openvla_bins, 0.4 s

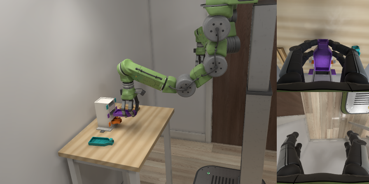R 484 -206 1966, 9 93 37, -38 37 -85, 126, tips 18 -74 147, 18 74 147, -18 74 147, -18 -74 147. L -37 113 1362, 9 93 37, -38 37 -84, 21, tips 18 18 144, 18 -18 144, -18 -32 146, -18 32 146. Camera 1502, -9 -93 -37

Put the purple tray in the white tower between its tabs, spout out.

128 128 128 128 128 128 255 128 128 128 128 128 128 128 128 128 128 128 128 117 129 134 129 124 133 12 128 128 128 128 128 128 128 128 128 128 128 128
